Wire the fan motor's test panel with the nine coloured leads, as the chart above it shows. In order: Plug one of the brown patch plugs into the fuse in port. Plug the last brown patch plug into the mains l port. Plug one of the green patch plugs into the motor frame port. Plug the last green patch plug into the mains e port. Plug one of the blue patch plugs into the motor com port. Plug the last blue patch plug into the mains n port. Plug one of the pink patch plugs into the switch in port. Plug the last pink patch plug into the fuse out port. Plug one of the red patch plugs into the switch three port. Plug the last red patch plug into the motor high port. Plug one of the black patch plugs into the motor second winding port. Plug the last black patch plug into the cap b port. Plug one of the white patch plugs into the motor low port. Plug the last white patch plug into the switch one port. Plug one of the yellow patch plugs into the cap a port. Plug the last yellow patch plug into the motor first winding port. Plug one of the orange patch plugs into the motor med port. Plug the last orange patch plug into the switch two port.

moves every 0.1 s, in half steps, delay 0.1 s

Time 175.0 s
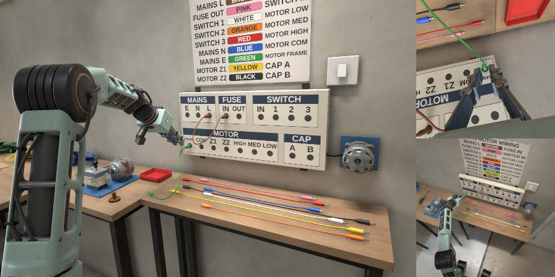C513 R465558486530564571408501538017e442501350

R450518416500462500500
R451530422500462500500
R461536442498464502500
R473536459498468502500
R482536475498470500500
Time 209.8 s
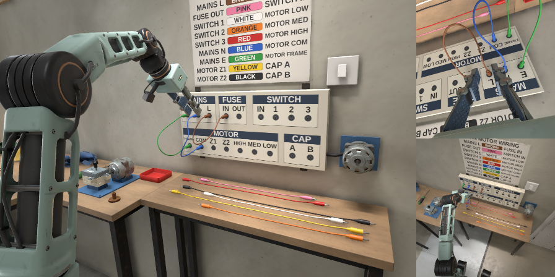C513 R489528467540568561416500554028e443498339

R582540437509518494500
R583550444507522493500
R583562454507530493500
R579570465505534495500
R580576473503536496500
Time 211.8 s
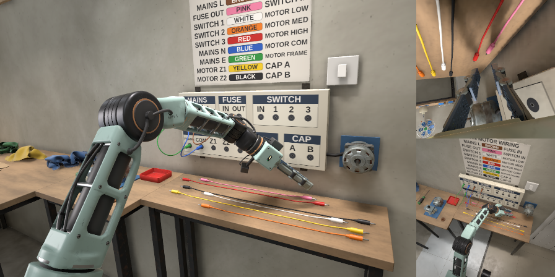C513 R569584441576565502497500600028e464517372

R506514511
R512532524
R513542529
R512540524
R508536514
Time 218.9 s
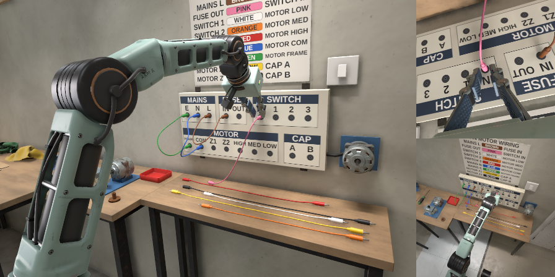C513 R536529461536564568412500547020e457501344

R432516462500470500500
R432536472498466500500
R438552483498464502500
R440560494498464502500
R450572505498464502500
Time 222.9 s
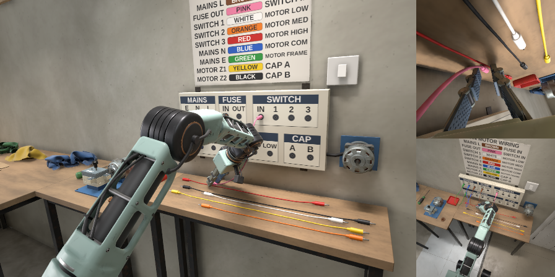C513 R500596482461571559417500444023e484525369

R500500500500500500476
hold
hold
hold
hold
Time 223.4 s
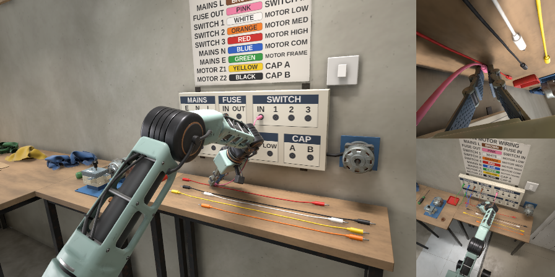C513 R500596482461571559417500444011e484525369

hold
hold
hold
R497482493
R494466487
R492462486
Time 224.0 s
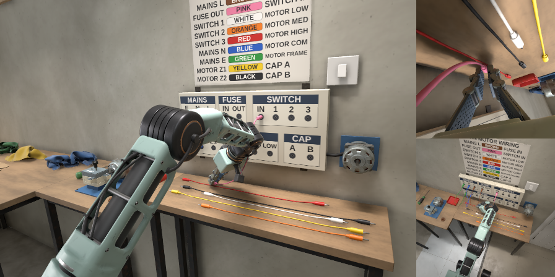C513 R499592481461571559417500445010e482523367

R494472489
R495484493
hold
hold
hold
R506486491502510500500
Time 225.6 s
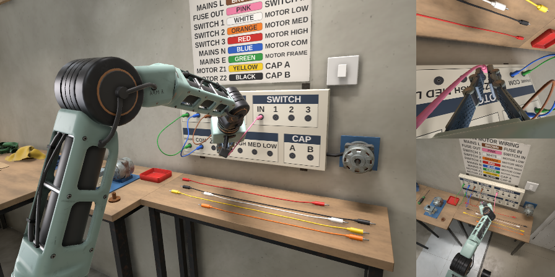C513 R511558466501564577400499502010e459501342

R520430491506538499500
R517426493509542495500
R517424493511548494500
R516420493512552492500
R516420489510554488500
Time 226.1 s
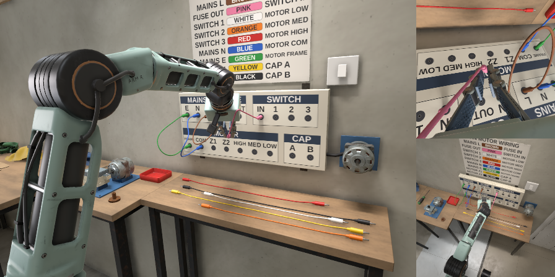C513 R516543469519564574405494529010e455500342

R507428483507546483500
R482430485509532483500
R467442480507520485500
R463452477
hold
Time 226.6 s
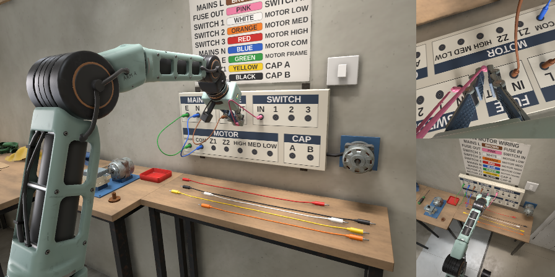C513 R523538470536560571412496548010e453500343

hold
hold
R453468480498498489500
R452478481498490489500
R451488481497484491500
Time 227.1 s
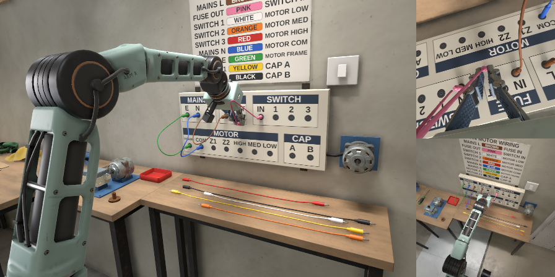C513 R522539470532560573410496543010e454500343

R459492477497482491500
R474500475498484489500
R484508475496486489500
R492514478497488491500
R495516483497486493500
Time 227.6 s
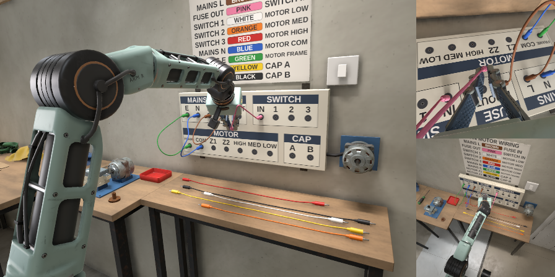C513 R517543469513561578402498518010e457501342

R494518489499484496500
R495524493499480496500
R494526497498476498500
R496528501498476500500
R500524502500478500500
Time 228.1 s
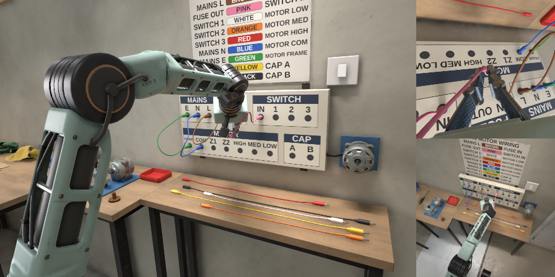C513 R516549468501562579400500501010e462502344

R498520502500482500500
R500510502500490500500
hold
hold
hold
R494500487500490500500
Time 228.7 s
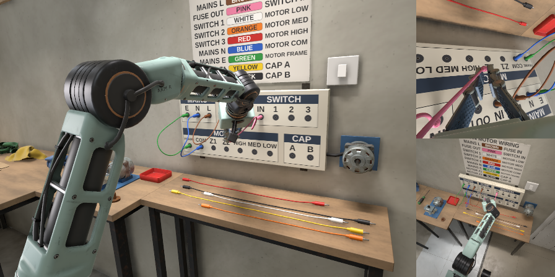C513 R516552468494562579400500492010e465504345

R488500474500480500500
R487500461500472502500
R481500456500468502500
R481500456500466500500
R480500454500464500500
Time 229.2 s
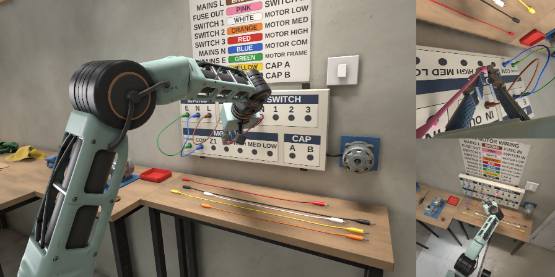C513 R512552460477561576404500471010e469504343

R477500455498464500500
R473500455500464500500
R469498458500464500500
R462498461500466502500
R449496465500468500500
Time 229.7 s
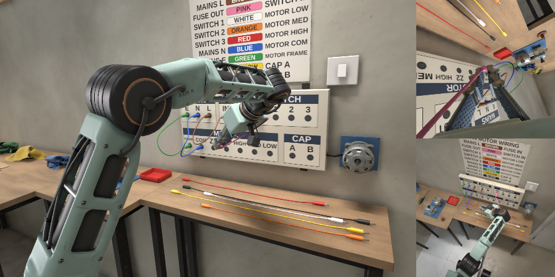C513 R505552448453562563420500440010e475506343

R434496472500468500500
R419494486500472500500
R407492500500478500500
R401490509500484500500
R400492515498488500500
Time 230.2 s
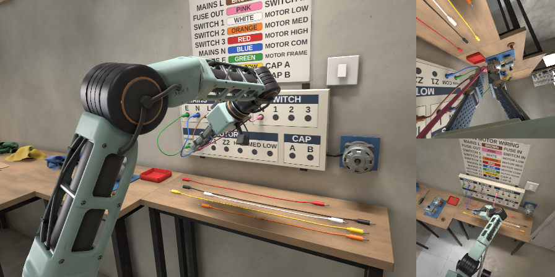C513 R484550444439561550437500422010e469504342

R416492516500492500500
R431492512500494500500
R455494504
R471496501
R478498498
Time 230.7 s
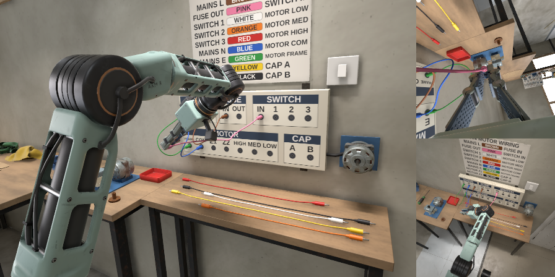C513 R465548447436562546442500419010e462502341

R480498499
R488498498500498500500
hold
hold
hold
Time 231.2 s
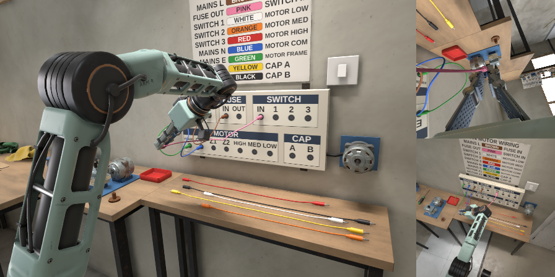C513 R462548446436562545442500418010e461501340

R519494495500510500500
R542488493502520502500
R563480489502528502500
R573478487502534500500
R578478485500536500500
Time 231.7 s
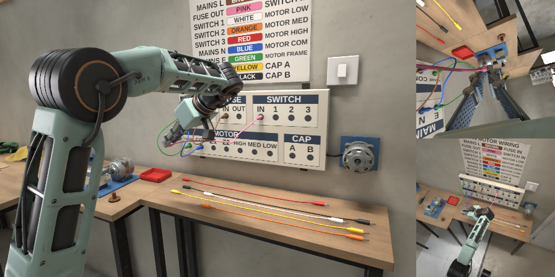C513 R472545445443561556430500429010e458499335

R578478485502538500500
R577478489502538500500
R573478490502538500500
R567480500502538502500
R560484506502536502500
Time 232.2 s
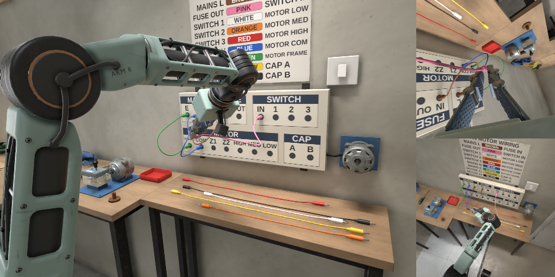C513 R493539441465559573410500457010e453498330

R554486514504536501500
R549488521504538499500
R540490527504538499500
R535492533504538501500
R532496536504536501500
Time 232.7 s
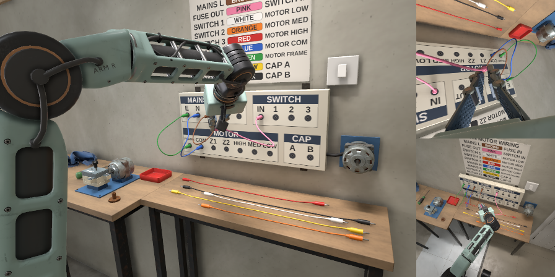C513 R506536447492557582400500490010e449497328

R530496540504536499500
R527494541506538499500
R525494543507538497500
R523496543509536497500
R521496540511536496500
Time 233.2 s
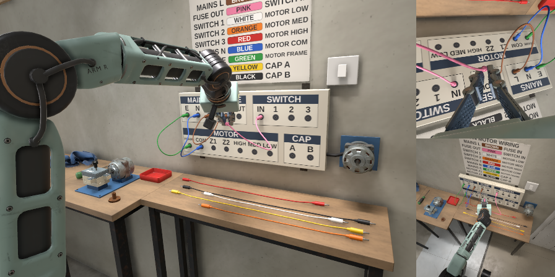C513 R514535457521553582403500524010e448497329

R516496537513534494500
R510494534513528494500
R505494527511522494500
R502496521509516495500
R500498512507508497500
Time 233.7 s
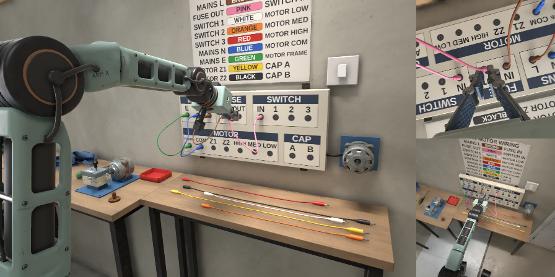C513 R518533466544542579413501549010e447497333

R502500502
hold
hold
R505500507500502502500
R509498516
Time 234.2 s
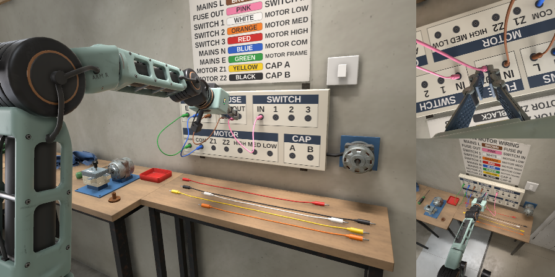C513 R518533467546541579414500551010e448498334

R511500520498502500500
R509498518500502500500
R509500516
R510500514
hold
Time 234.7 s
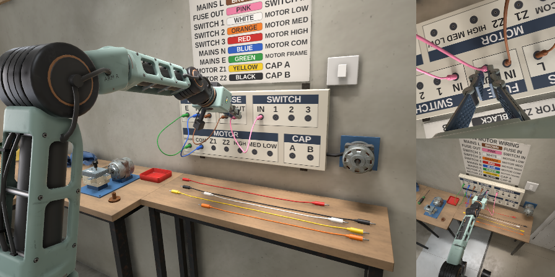C513 R520533472547541578415500552010e450499338

R503500505
hold
hold
R508500512
R514500523502500498500
R517500529505500497500
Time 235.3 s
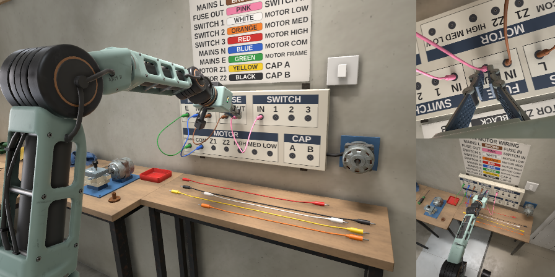C513 R521533474547542578415500552010e452499340

R517500529
hold
hold
R508500512502500500500
R503500505
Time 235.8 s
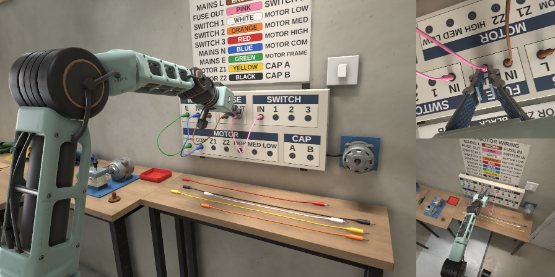C513 R522533475547541578414501552010e452500341

R502500502500502502500
hold
hold
hold
R502500502
R500500502500500500510
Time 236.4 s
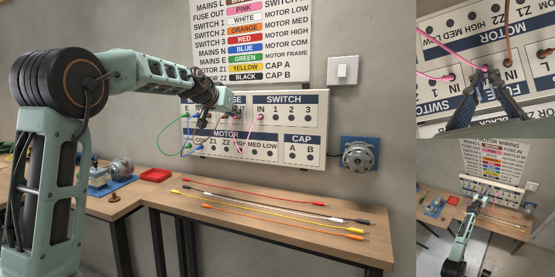C513 R522533475547542578415500552010e452499341

R500500502500500500506
hold
hold
R498502500
R495506493495500503500
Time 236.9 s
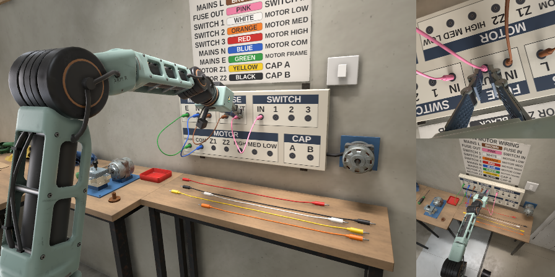C513 R522533474547542578415500552016e452499341

R491508484488498508500
R488510476484498509500
R488510476482498509500
R487510479484498509500
R489510482486498508500
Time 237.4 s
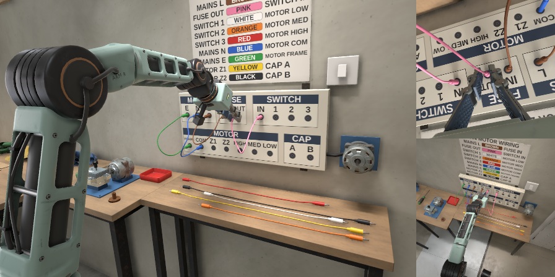C513 R519536469542555572414500551016e452499339

hold
R498502498
hold
R500500500500500500492
hold
hold
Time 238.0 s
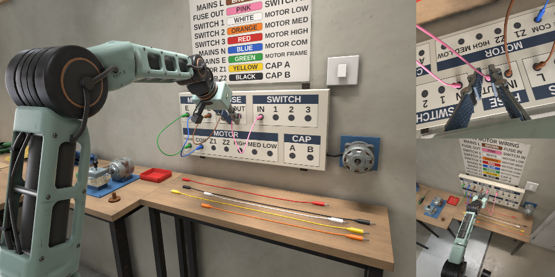C513 R518537468541558570413500550007e452499339

hold
R503500505
R508500514
R511502520502500498500
R512502522
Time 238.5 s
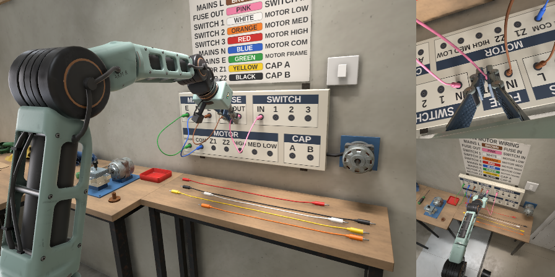C513 R518536469541558570413500550007e453500340

R514502525
R514502525
R514502525
hold
hold
R506502513
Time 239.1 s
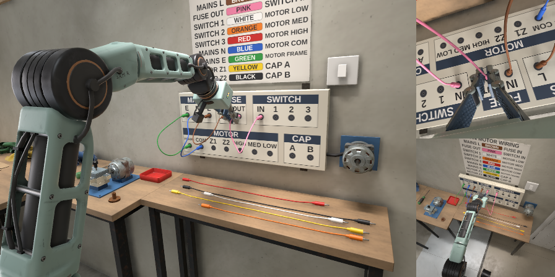C513 R519536469541558570414501550007e454500341

R500500502504500499513
R500500502
R500500502
hold
R499498496
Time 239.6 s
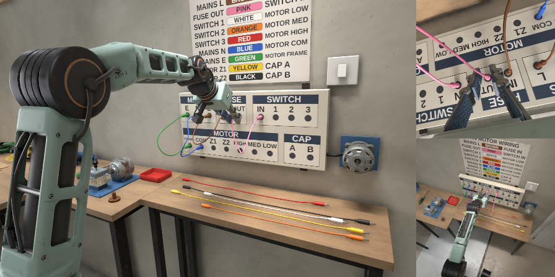C513 R518537469541557571414500550020e453499340

R493486484
R484472473500500500496
R479456458
R484452451498500502500
R516456454493500503500
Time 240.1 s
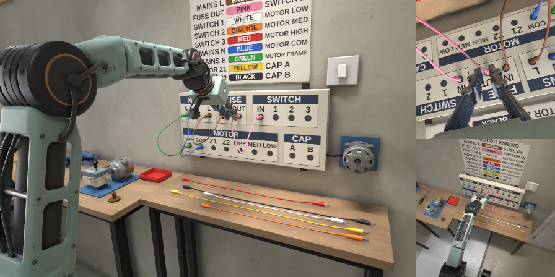C513 R515528461541557571414500550016e448497333

R555470467489500506500
R581494488484500509500
R585508503482500511500
R569514510484500509500
R545510508491502506500
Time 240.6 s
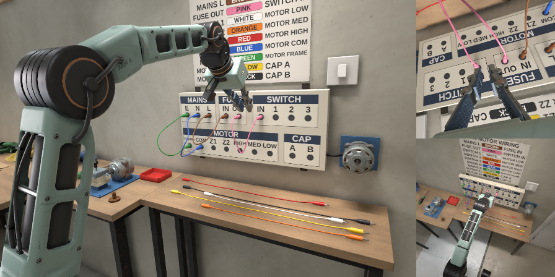C513 R532526457536569562413500550016e460502344

R522502504
hold
R500498500500500498500
hold
hold
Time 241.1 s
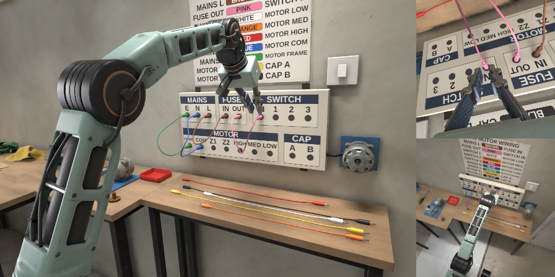C513 R535526458536571561414500551016e463503346

hold
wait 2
R500504500
R500520500
R500538500
R500544500500498500500
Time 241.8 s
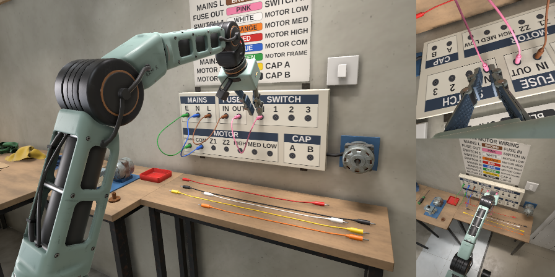C513 R535531458536571561414500551016e462503345

R500538500
R500522500
hold
hold
R500500500498500500492
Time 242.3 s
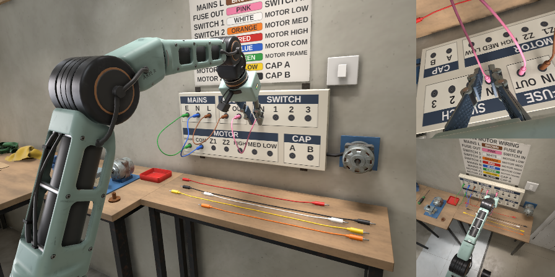C513 R535536458535570561413500550016e462502344

hold
hold
hold
hold
R505500509502500500500
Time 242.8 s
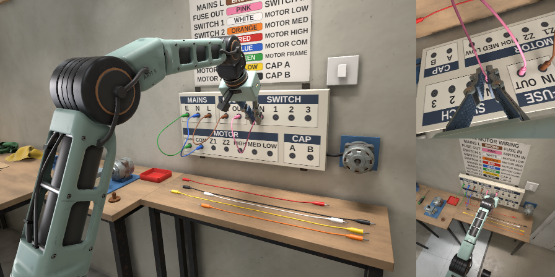C513 R535536458536571561413501550007e462502344

R509500518
R513502521502500498500
R516502525
R514502525
R514502525
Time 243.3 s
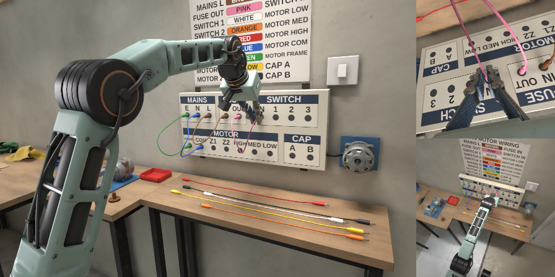C513 R536535459535571561413500550007e463503346

hold
hold
R506502513
R500500502505500497513
R500500500
hold
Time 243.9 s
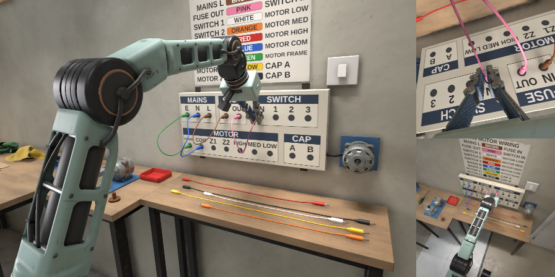C513 R536535459536570562413501550015e462502345

hold
R498498498
R491484484
R485470469502500500508
R483456448502502498500
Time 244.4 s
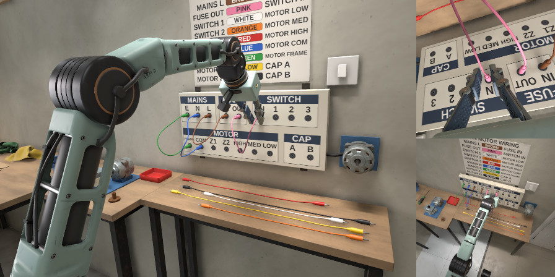C513 R534533457536570562413500550020e460501342

R489458433502508498500
R514480423509516495500
R544518424514524492500
R556550437512528490500
R554566449510532492500
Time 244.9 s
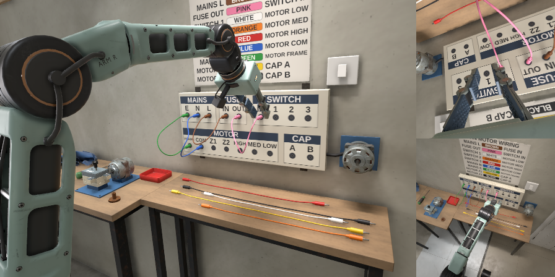C513 R539530438548562562421500562028e448497328

R547582462508532491500
R542588469508532491500
R534586480505530493500
R527576486505526495500
R526576488503526494500
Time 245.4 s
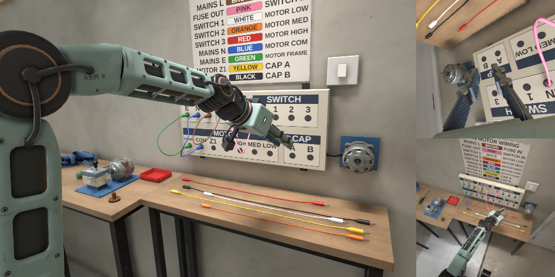C513 R550552429568554549442500581028e448497329

R530580489503526494500
R533582496503528494500
R538584503503532494500
R543588510503534496500
R547584520502534498500
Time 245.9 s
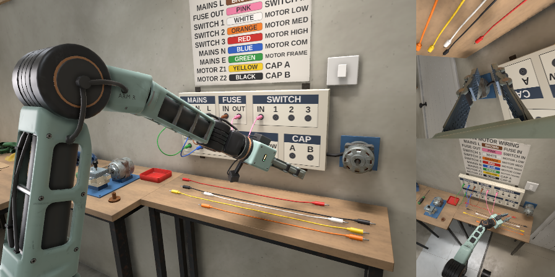C513 R559574428581549530465501594028e458502345

R548580527500534500500e561552592
R538562527500526502500
R527540521500518502500
R512516510
hold
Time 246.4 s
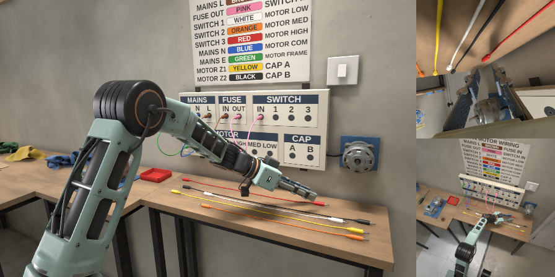C513 R569591434586550510488501599028e469512362

R500498500502500500500
hold
hold
R510500504500508500495
R521502508500518500500
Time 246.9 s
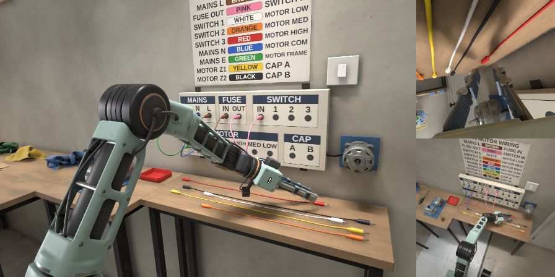C513 R569591434586550509489500599028e470513363

R528508513500524500500
R527508511500524500500
R519516507500518500500
R511522504500512500500
R506528501
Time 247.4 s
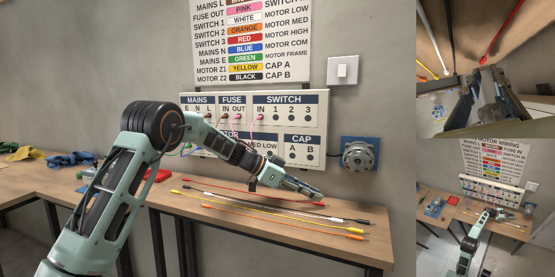C513 R575593437586550493508500600023e475523373

R502526500
R500516500
hold
hold
R500506500500500500476
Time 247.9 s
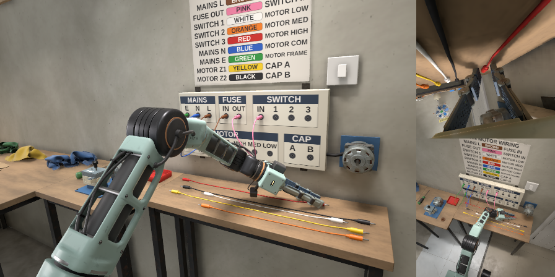C513 R576597437586550492510500600023e475524375

hold
hold
hold
hold
hold
